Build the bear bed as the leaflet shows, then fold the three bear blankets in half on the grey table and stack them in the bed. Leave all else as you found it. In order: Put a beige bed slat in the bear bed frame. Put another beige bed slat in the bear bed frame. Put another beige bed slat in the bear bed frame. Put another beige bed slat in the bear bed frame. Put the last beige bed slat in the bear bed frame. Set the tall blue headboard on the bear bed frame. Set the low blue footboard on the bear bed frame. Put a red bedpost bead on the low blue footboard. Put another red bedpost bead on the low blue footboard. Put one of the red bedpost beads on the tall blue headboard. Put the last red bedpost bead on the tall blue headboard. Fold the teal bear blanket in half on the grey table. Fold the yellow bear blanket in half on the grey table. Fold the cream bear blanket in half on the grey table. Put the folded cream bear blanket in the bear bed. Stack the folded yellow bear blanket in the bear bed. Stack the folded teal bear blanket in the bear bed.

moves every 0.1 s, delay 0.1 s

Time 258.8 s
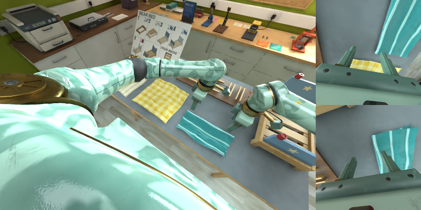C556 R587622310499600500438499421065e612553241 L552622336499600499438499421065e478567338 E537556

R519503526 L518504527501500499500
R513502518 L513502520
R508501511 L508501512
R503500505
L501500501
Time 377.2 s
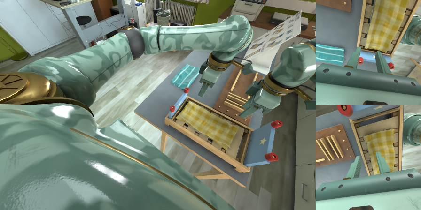C556 R581590307500600500440500420040e614537242 L548590329499600500440500420040e478547344 E537556

B499515500
L498500500500500499500 B498523501
B498530501
B497537501
B497543501
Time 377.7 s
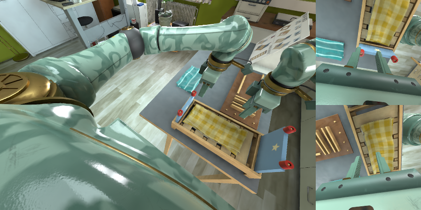C556 R581590307500600500440500420040e615537241 L548590329500600500440500420040e479547343 E537556

B496547501
B496551501
B496554502
B496556502
B496556502
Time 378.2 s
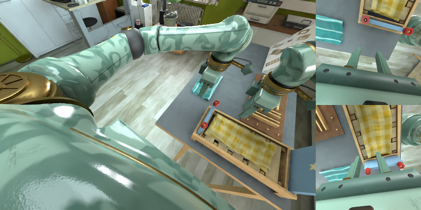C556 R581590307500600500440500420040e616537241 L548590329500600500440500420040e480547343 E537556

B496555501
B496553501
L500499499 B496551501
B496547502
B497541502
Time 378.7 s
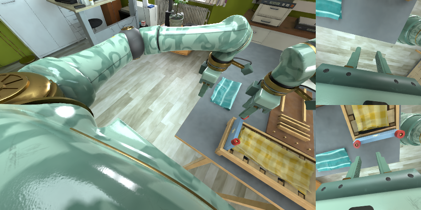C556 R581590307501600500440500420040e614537242 L548590329500600500440500420040e478547344 E537556

B497535501
B498528500
B498520500
B499513501
B500506500
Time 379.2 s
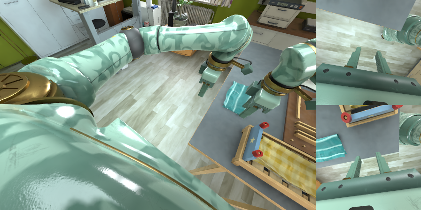C556 R581590307501600500440500420040e615537242 L548590329500600500440500420040e479547344 E537556

B500503496
B500504491
B500508484
B500513477
B500517470
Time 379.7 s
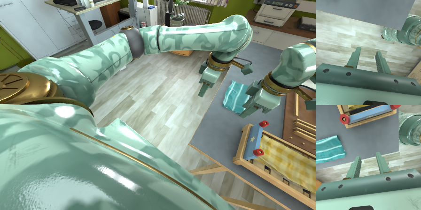C556 R581590307500600500440500420040e614537243 L548590329500600500440500420040e477547344 E537556

B500520463
B500522457
B500526452
B501529446
B501532441
